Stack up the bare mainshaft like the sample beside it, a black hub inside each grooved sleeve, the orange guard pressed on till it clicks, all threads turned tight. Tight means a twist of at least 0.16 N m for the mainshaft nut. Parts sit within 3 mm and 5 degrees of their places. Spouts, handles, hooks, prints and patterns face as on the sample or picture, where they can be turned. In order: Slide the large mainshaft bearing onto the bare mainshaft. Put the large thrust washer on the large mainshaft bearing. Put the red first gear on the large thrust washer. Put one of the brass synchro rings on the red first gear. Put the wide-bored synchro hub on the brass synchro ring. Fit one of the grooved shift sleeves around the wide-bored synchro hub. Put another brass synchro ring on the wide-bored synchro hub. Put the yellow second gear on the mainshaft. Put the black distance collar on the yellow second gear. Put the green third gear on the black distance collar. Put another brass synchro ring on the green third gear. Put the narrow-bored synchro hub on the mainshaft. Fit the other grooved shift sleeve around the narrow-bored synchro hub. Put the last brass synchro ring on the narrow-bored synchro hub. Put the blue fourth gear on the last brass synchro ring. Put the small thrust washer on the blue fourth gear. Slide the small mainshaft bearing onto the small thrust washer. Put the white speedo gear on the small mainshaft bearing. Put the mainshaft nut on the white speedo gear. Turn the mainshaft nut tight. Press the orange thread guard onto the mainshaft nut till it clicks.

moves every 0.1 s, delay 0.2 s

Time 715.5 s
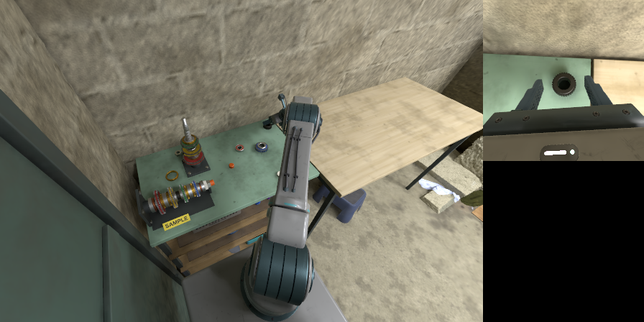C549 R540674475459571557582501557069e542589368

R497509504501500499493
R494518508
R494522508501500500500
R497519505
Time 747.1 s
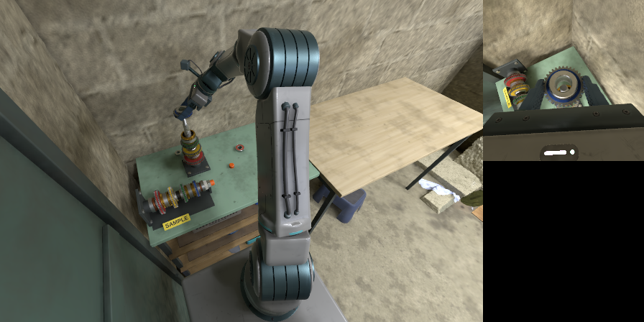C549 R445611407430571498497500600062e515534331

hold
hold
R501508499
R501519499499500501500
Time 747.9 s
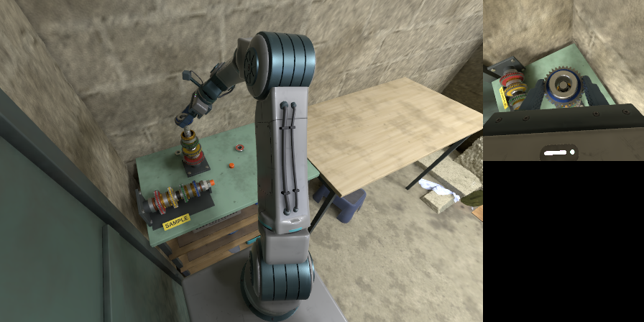C549 R445622407429570497497501600062e515537336

R501519499e504507510
R500518499e502507509
R500514499
R500509500
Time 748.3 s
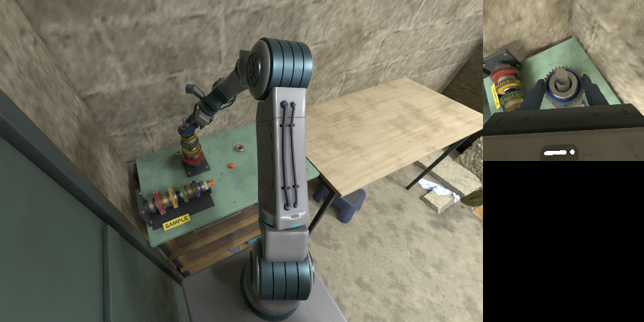C549 R445632407429570497497500600062e516541341

hold
R501501499
hold
hold
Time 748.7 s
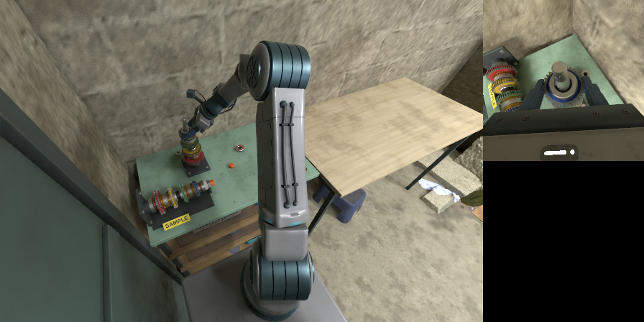C549 R445635407429570498497500600062e516542342

R500499500500500500500
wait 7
R500500500500500500513
hold
hold
hold
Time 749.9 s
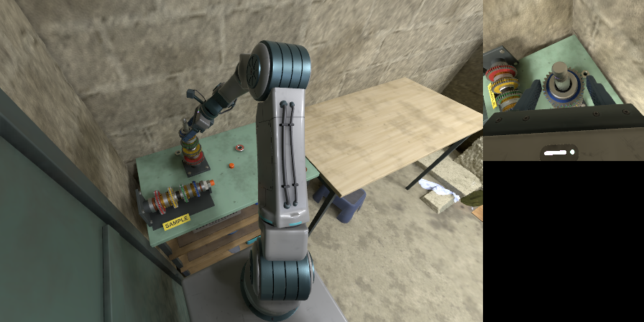C549 R445635407429570498497500600075e516542342

R504500500
R517500500
R533500500500501499500
R546502500500502499500
R552505500500503500500
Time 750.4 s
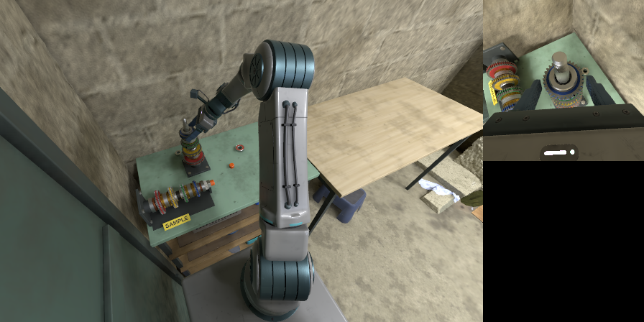C549 R452635407429571498497500600075e519541341

R554511499500503500500
R553516498500503500500
R552518497499504500500
R552519497499504500500
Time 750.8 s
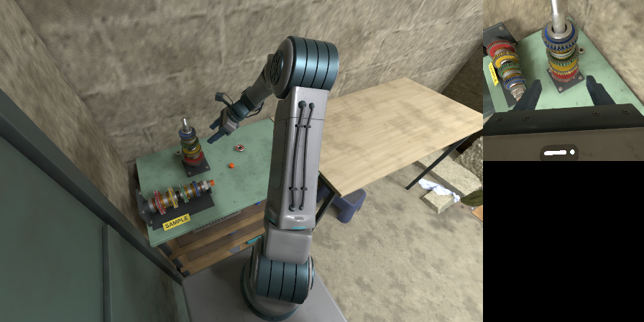C549 R475639406429571502502500600075e529540339

R552519497500504500500
R552518497500504500500
R553518497500504500500
R552519497500504499500
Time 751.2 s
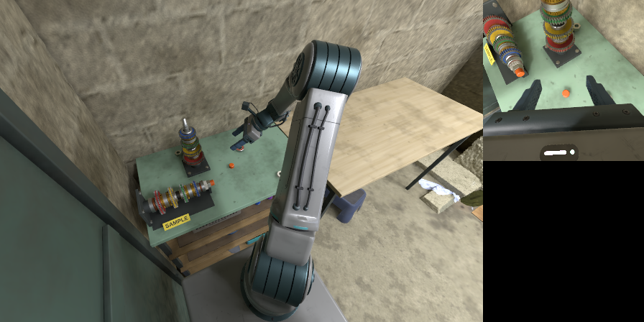C549 R498647404429570506508500600075e539542339

R552519497500504499500
R552518497500504500500e528513501
R553519497500504500500
R553518497500504500500
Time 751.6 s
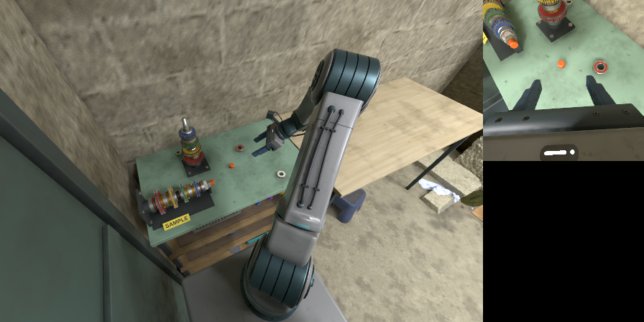C549 R521655403430570510514500599075e550547340

R551518497500504500500
R552519497500504500500
R552519497500504500500
R553518497500504499500
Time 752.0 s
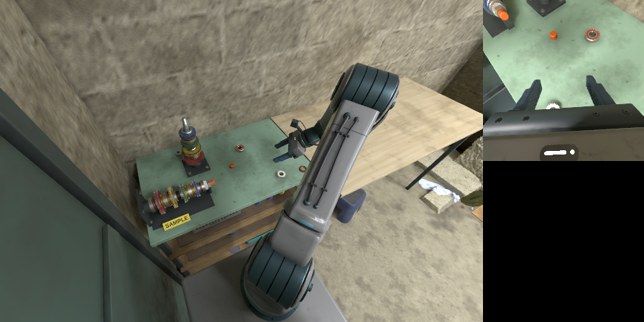C549 R543663401430570514520500598075e561554340

R552518497500504499500
R550518497500504500500
R543515498500503500500
R533511498500502500500
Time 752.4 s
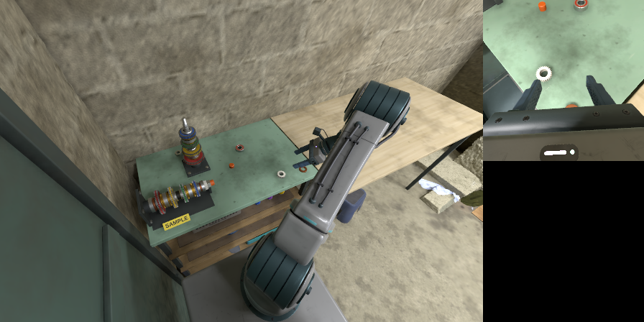C549 R566671399431570518526500597075e572563340

R518506499
hold
hold
hold
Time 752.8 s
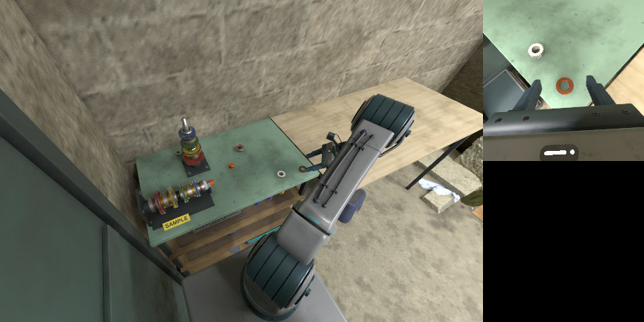C549 R575674399432570519527500596075e576568340

hold
R496508501500501499475
R492517502
R491521503
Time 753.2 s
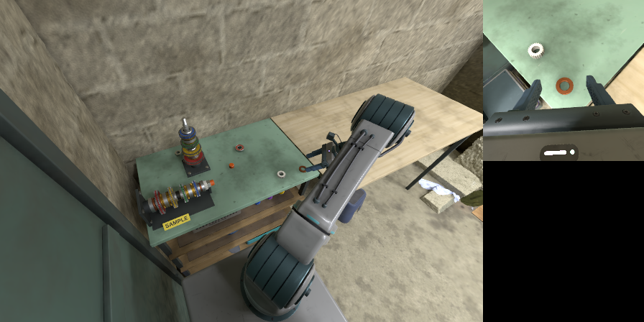C549 R574675399432571520528500596067e576568341

R494519502
R497514501
R498509500
R499504501
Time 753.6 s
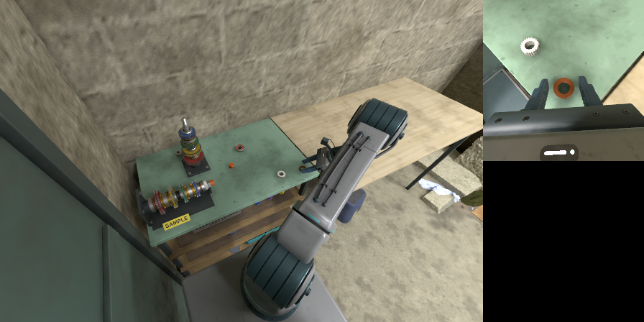C549 R572683399432571520528500596050e577573343

hold
R500501500
hold
R500501500500500500460
R500501500500500500460
R500501500500500500460
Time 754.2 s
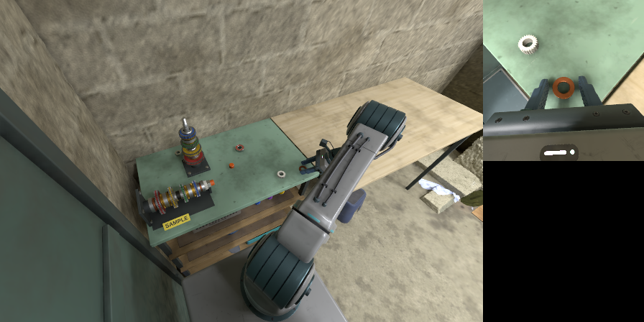C549 R572684400432571520528500596050e577574343

R500501500500500500490
R499499500500500500490
R494488500500499500490
R487476501
R475469501500498499500
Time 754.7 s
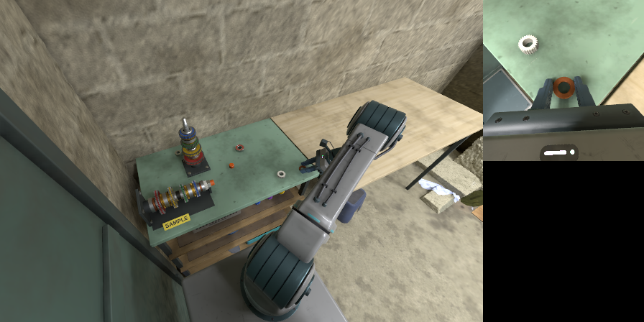C549 R571684399432571520528500596036e576572343

R463469501500497500500
R457470502500496500500
R456472502499496500500e478474495
R455473502499497500500
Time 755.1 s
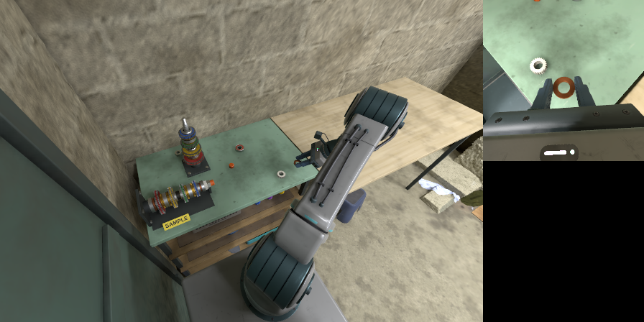C549 R559671400432571518525500597036e567560341

R455473502500497501500
R454473502500497501500
R456473502500497500500
R456473502500496500500
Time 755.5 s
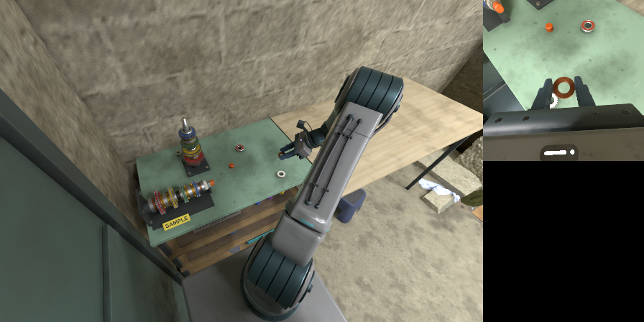C549 R539659402431571514520500598036e557549339

R455473502500496500500
R455474502500497500500
R455473502500497501500
R456473502500497501500
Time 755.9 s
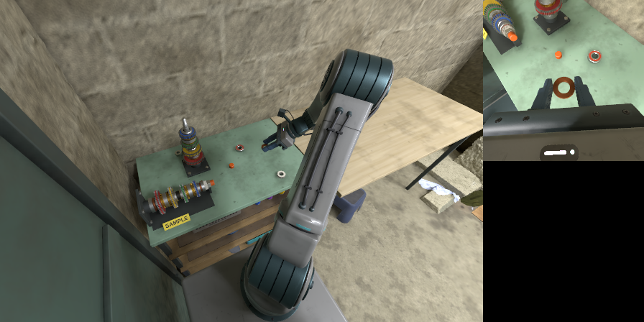C549 R520648403431571511515500599036e546541336

R456474502500497500500
R455473502500497500500
R455473502500497500500
R456473502500497500500
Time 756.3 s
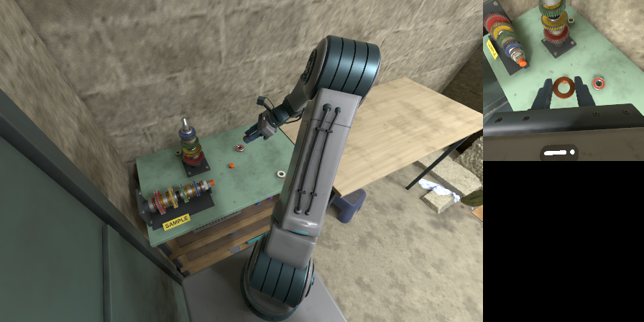C549 R500636404430571507511500599036e536536332

R456473502501497501500
R455473502500497501500
R455473502500497500500
R455474503500497500500
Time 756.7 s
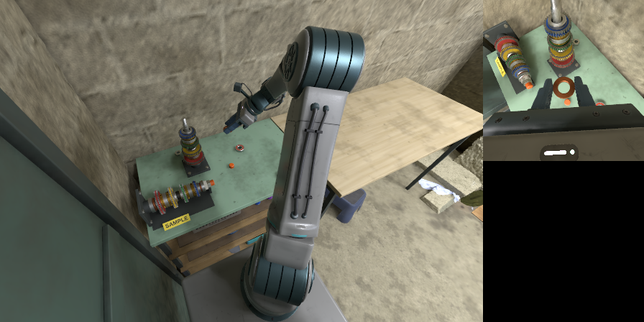C549 R481624405430571504506500600036e528533329

R455475502500496500500
R453481502500496501500
R452488503500497501500
R458496503500498500500
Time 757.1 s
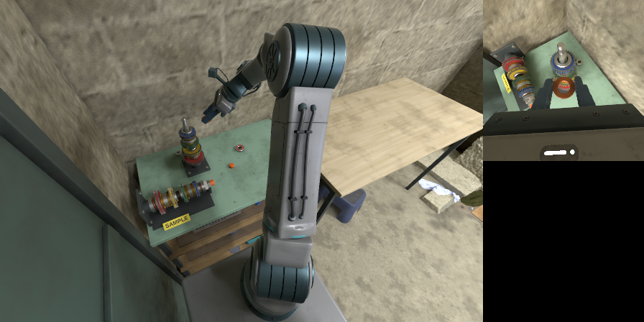C549 R461613407430571500501500600036e520532330

R468502502501498500500
R483503501
R495501500
hold
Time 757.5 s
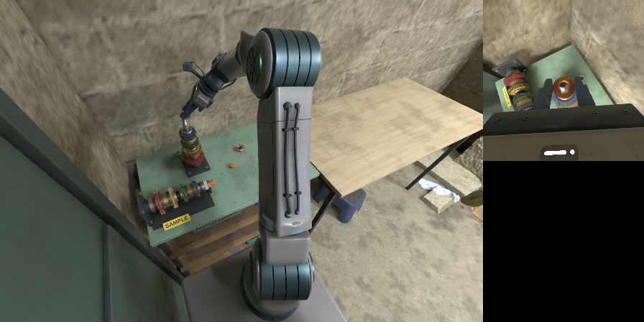C549 R445613408430571498497500600036e515535333

hold
R501510498499500500500
R502519497
R502523498
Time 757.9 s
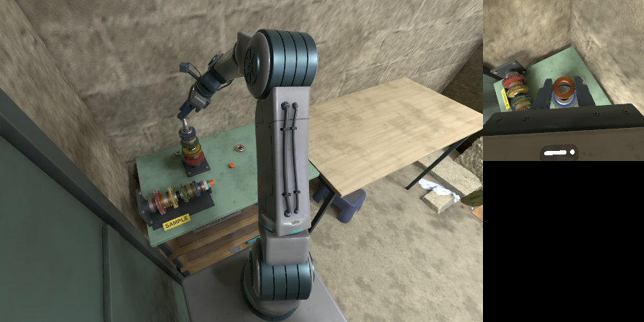C549 R445613408430571498497500600036e515535334

R501521499e505507509
R500521499
R501521500
R501517500
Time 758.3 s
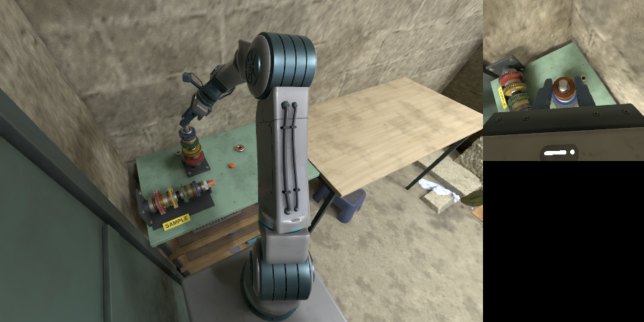C549 R445622407429571498497501600036e516538337

R501511500
R501505500
hold
hold
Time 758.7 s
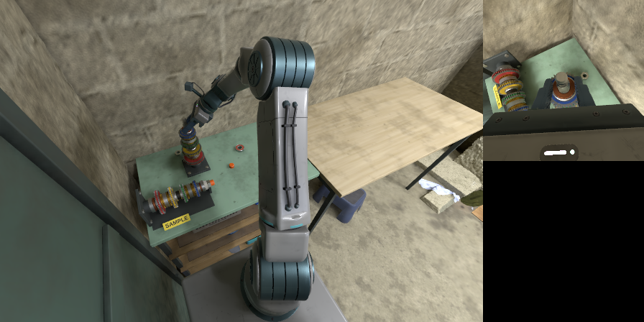C549 R445628407429571498497500600036e516540340

R500500500500500500500
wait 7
R500500500500500500523
hold
hold
hold
hold
hold
R503500500
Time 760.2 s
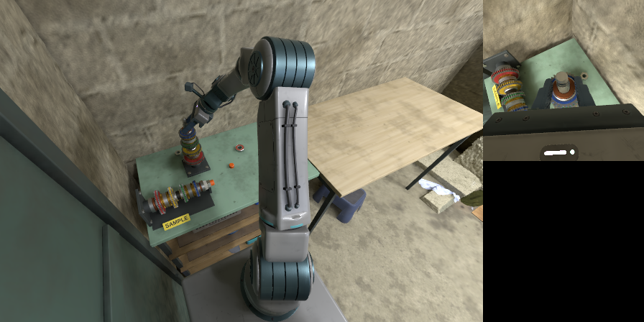C549 R445628407429571498497500600056e517539339

R515500501
R529502503499500500500
R539508507
R542515512
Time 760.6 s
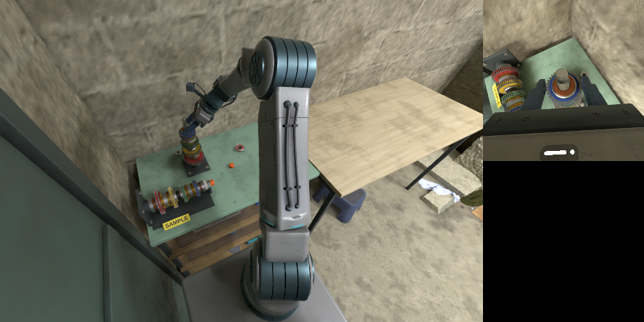C549 R449628407429571498497500600059e519539339

R540524516
R537530518
R533534520
R531534520
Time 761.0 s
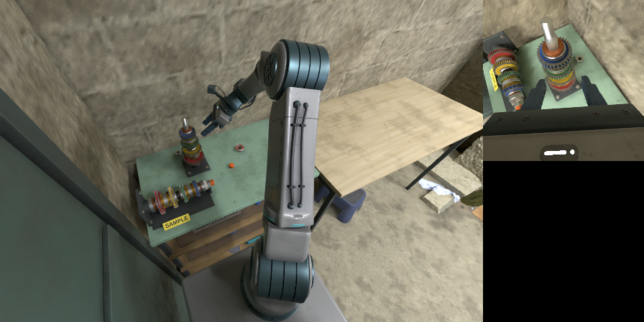C549 R467636413429570497497501600059e527545345

R531535520
R531535520
R531535520
R531535520
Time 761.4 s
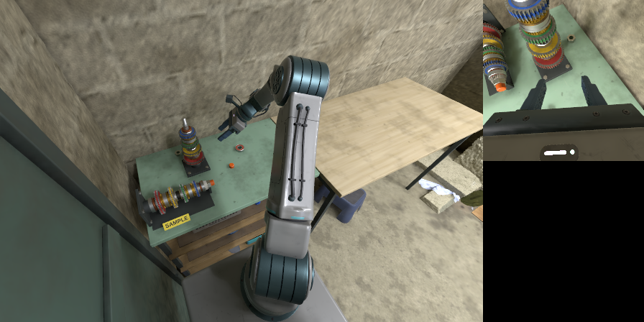C549 R481652421429570497497501600059e533557355

R531535520
R529533519
R525528516
R519521512
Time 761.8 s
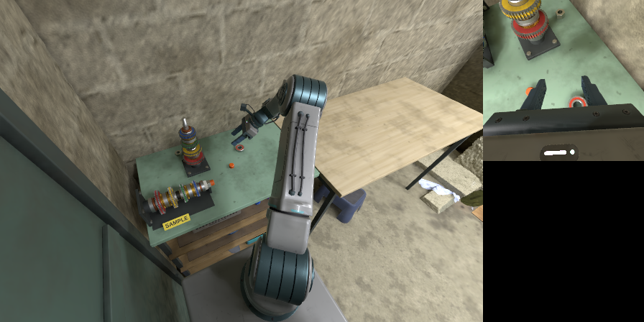C549 R494667429429571497497501600059e538572362

R510511506
hold
hold
hold
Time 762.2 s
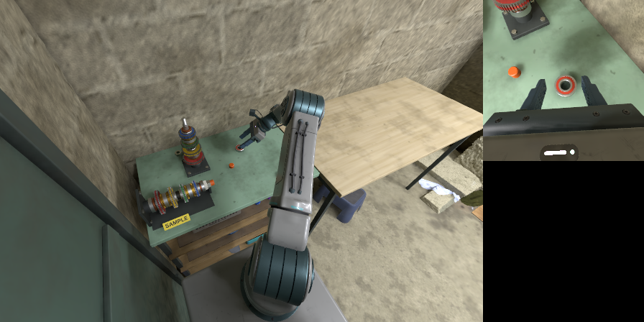C549 R501674433429570497497501600059e540579365

hold
R499502500
R495510500501500500500
R491519501
R492523501501500500500
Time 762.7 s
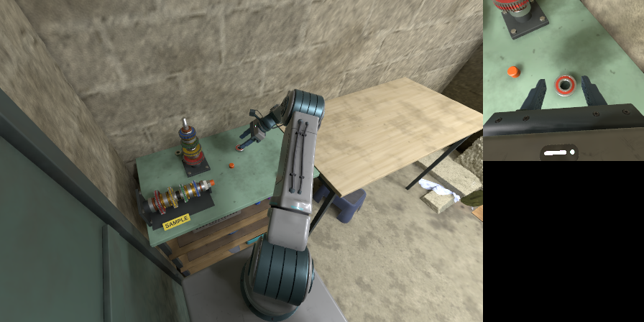C549 R500675433429571497497501600059e540579365

R495520501
R498512500
hold
hold
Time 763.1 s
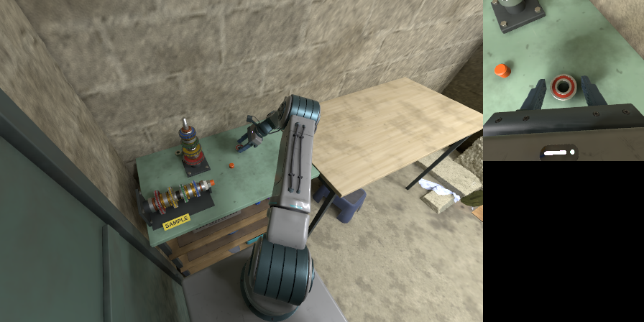C549 R497684433429571498497500600059e539585367

hold
R500500499500500500460
R500500499500500500460
R500500500500500500460
R500500500500500500490
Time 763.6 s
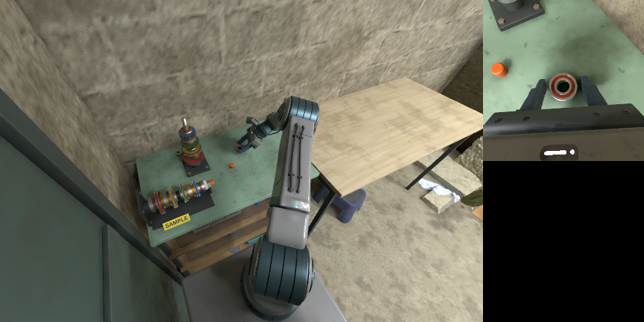C549 R497684433429571498497499600047e540585367

R499492499500500500490
R495478497500500500490
R489464494
R481456490
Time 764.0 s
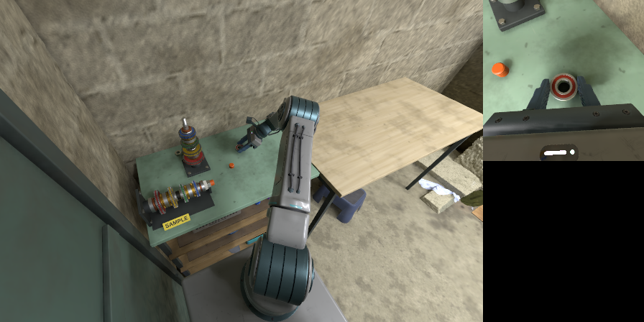C549 R497682433429571498497500600046e539581366

R476453487
R473453485e490462481
R473454485
R473454486
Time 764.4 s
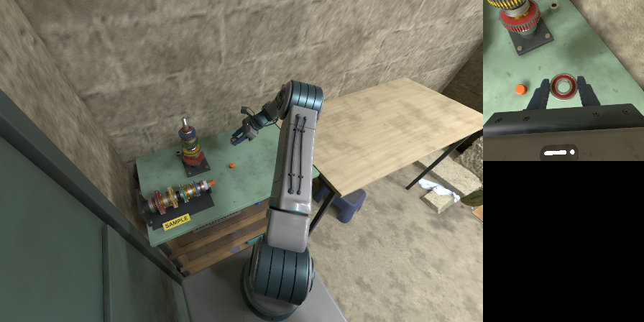C549 R489663429429571499497499600046e535564359

R473454486
R472454485
R473454485
R472454485
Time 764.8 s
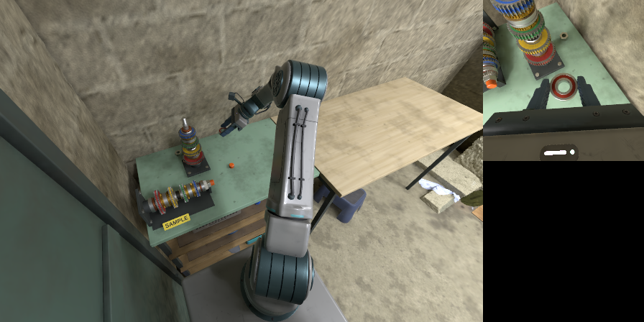C549 R477643423429571499497499600046e529550350

R472455485
R472455485
R470459484
R464466481
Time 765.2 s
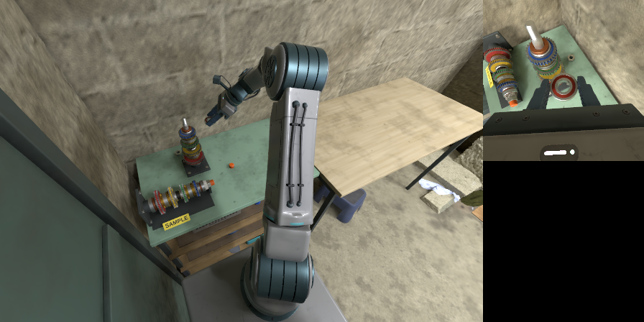C549 R464623417429571499497499600046e522540339

R462479481
R466493483
R477501488
R490502495
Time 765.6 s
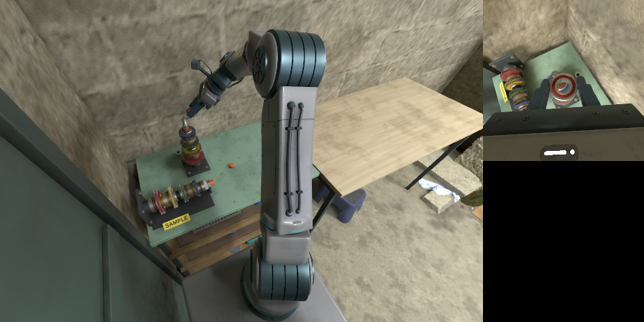C549 R449611409429571499497499600046e516534333

R498500498
hold
hold
R501509501
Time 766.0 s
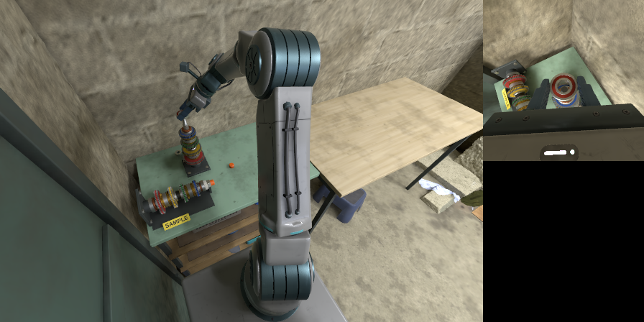C549 R445612407429571499497499600046e515534332

R501519502499500500500
R501522501
R500520500
R500514499
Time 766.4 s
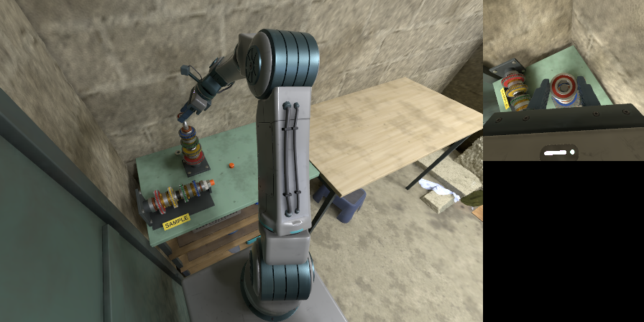C549 R445617407429571498497500600046e515536335

R500510500
R500505500
hold
hold
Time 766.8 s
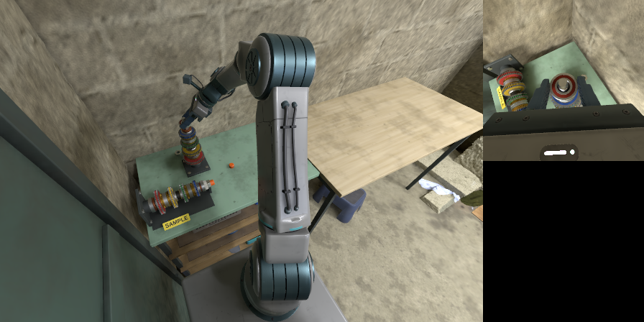C549 R445622407429571498497500600046e515537337

R500500500
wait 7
R500500500500500500510
R500500500500500500508
hold
hold
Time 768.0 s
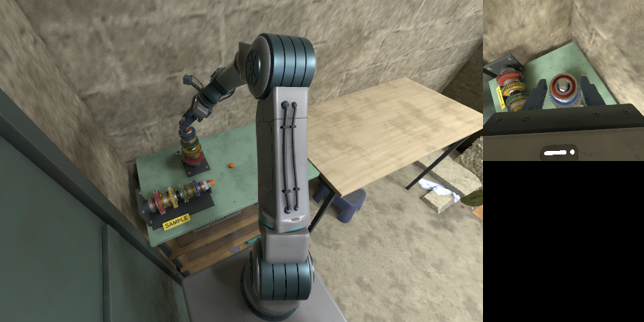C549 R445622407429571498497500600055e515537337

R500498500
R500491500
R501486500
R501490500
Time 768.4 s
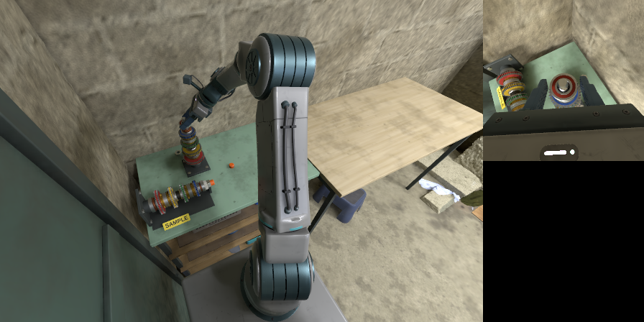C549 R445621407429571498497500600054e515537336

R500497500
hold
hold
R500500500500500500474
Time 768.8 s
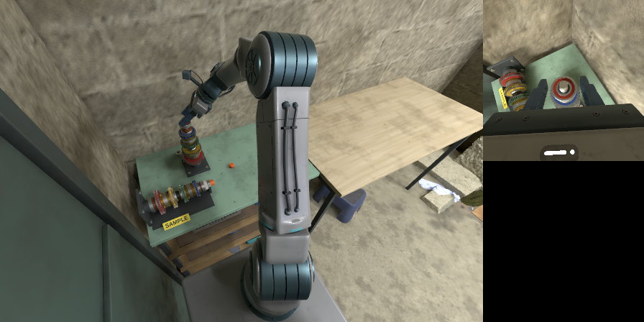C549 R445618407429571498497500600054e515536335

R500500500
hold
hold
R500501500
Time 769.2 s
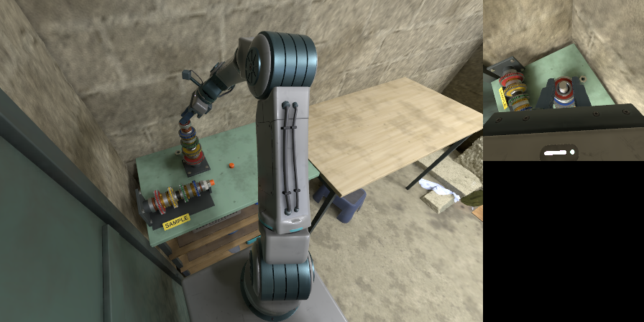C549 R445618407429571498497500600028e515536335

R500506500
R500511500
R500512500
R501516500
R501519500
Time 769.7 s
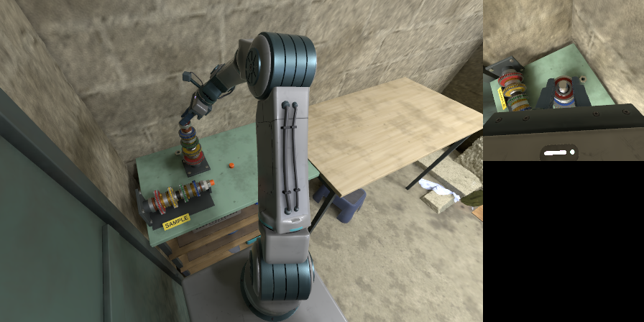C549 R445620408429570498497499600028e515537336

R501523500
R501524501499500497500
R501527502
R501527501
